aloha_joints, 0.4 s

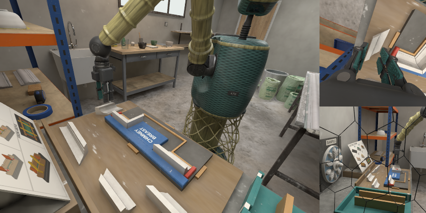R joints 144 6 -60 117 41 -47 123, 441 -670 110, 1 0 -100, 49 87 0, 36. Torso joints 538. Camera 1048 -313 447, -86 -11 -49, -18 98 8
[2.511, 0.097, -1.046, 2.037, 0.717, -0.814, 2.148, 0.32, 0.538]

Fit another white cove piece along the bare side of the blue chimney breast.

[2.487, 0.099, -1.055, 2.034, 0.739, -0.813, 2.195, 0.32, 0.538]
